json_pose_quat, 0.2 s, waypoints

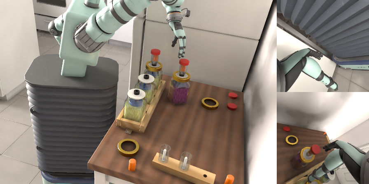R 437 -165 1050, -1 0 -100, 20 -98 0, 81, tips 13 -11 103, 18 90 104, 4 90 105. L 53 286 513, 0 0 -100, -65 76 0, 81, tips 13 10 103, 18 -89 104, 3 -89 105. Base. Camera 183 -1212 1521, 9 83 -55, 100 -5 8
{"right": {"position": [0.437, -0.165, 1.050], "rotation": [0.000, -0.995, -0.099, 0.004], "gripper": 0.081, "thumb": [0.013, -0.011, 0.103], "index": [0.018, 0.090, 0.104], "middle": [0.004, 0.090, 0.105]}, "left": {"position": [0.053, 0.286, 0.513], "rotation": [0.000, 0.344, -0.939, 0.001], "gripper": 0.081, "thumb": [0.013, 0.010, 0.103], "index": [0.018, -0.089, 0.104], "middle": [0.003, -0.089, 0.105]}, "base": [0.000, 0.000, 0.000]}

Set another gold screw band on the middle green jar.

{"right": {"position": [0.490, -0.186, 1.031], "rotation": [-0.003, -1.000, -0.025, 0.000]}, "left": {"position": [0.053, 0.285, 0.513], "rotation": [0.000, 0.344, -0.939, 0.002]}}
